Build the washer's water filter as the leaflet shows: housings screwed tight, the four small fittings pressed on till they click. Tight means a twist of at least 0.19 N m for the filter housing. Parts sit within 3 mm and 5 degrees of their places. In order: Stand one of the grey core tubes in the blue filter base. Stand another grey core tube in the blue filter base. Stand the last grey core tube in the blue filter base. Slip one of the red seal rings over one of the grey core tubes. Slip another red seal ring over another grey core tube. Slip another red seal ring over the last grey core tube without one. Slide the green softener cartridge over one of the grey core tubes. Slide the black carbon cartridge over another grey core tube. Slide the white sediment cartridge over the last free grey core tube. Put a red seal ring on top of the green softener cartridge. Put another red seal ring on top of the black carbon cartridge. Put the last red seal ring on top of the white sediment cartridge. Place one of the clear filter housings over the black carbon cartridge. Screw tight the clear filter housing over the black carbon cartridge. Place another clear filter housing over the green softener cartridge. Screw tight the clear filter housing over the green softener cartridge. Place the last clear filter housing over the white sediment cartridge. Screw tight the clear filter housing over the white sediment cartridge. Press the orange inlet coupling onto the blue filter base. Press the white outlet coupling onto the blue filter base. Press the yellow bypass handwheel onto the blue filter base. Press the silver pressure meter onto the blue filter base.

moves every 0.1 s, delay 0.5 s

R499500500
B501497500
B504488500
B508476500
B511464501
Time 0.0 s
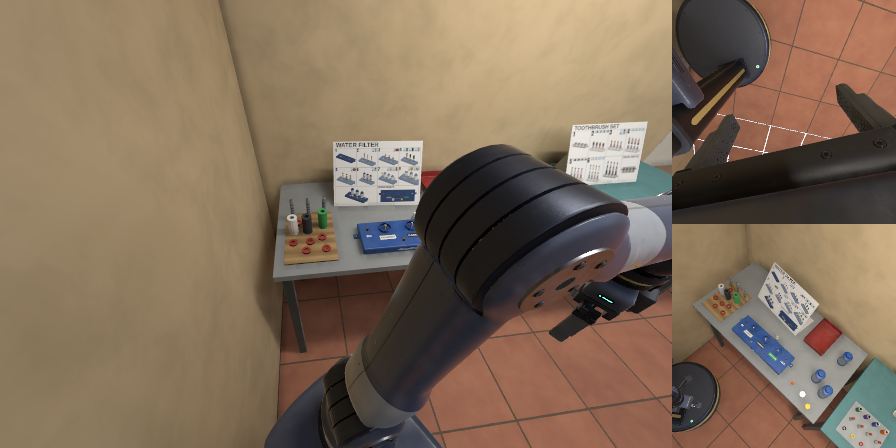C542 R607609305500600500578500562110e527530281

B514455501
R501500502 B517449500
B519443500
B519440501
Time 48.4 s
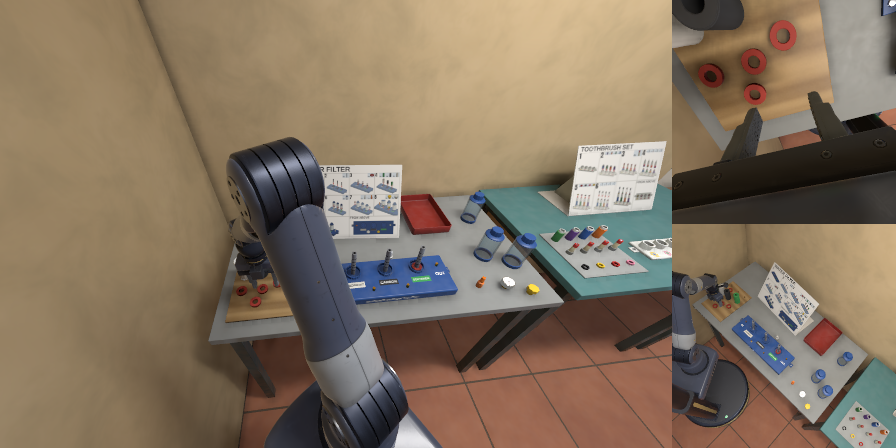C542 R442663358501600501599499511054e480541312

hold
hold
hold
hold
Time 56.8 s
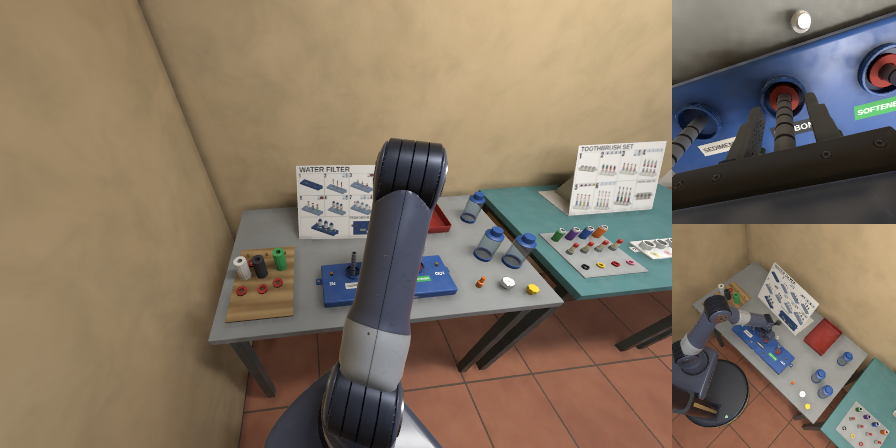C542 R542669383501600500599499511046e525548329

R487463505
R475473508500498500500
R462483511499497500500
R453490511499496501500
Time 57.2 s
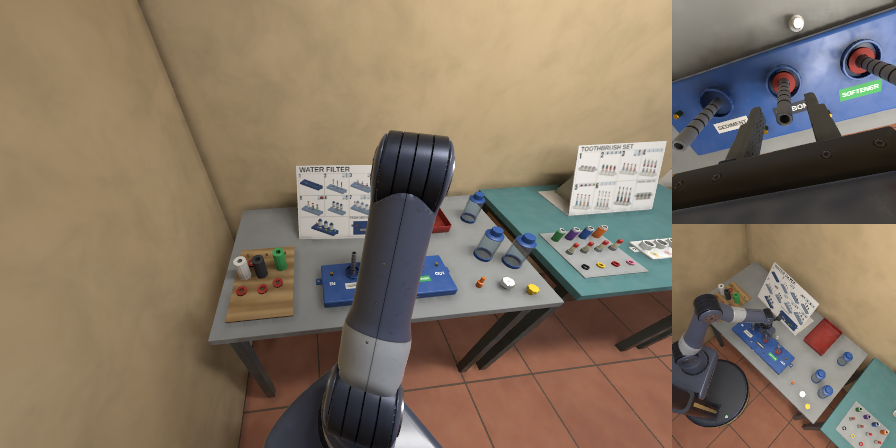C542 R542653383501600501599499511046e523542321

R448495511500496501500
R448499509500497500500
R448502509500497500500
R448504509500496501500
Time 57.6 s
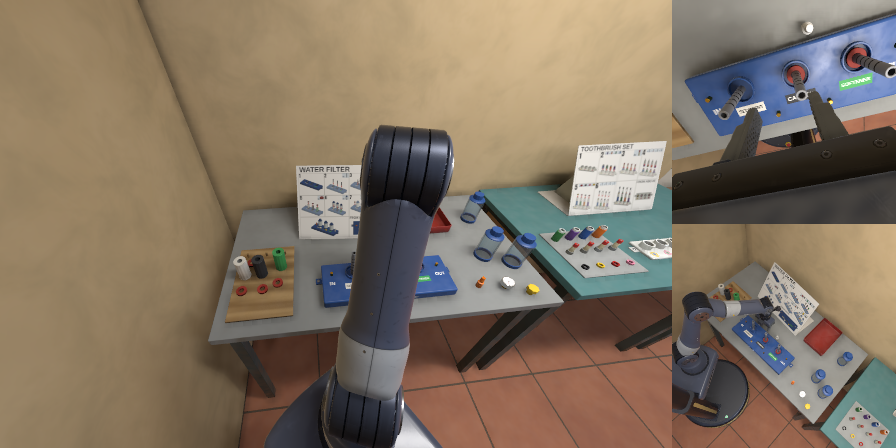C542 R534638386501600501599499513054e518537314

R448506509500496501500
R449507508501497500500
R449508507501497500500
R449509507500496501500
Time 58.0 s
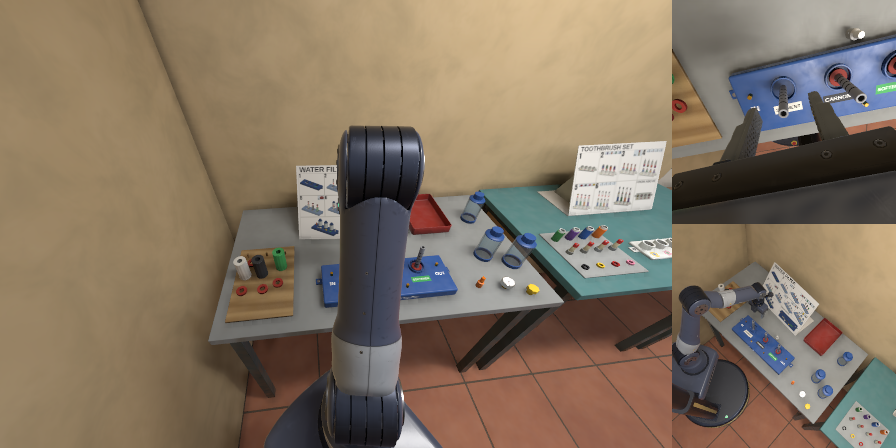C542 R512636391501600500598499518054e510538316

R449511507500496501500
R449512506500496501500
R450513505500497501500
R450514505500497500500
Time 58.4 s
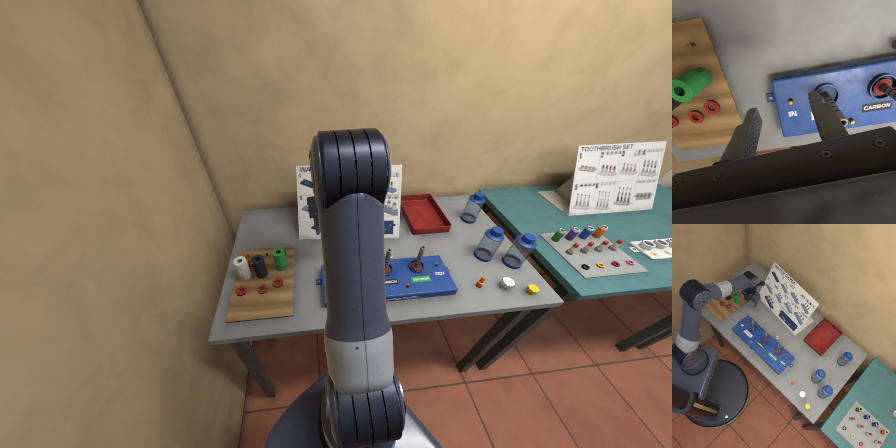C542 R489639395501600500597499523054e502540320

R450516504500496500500
R451517504500496501500
R452519503501497501500
R453521501501497501500
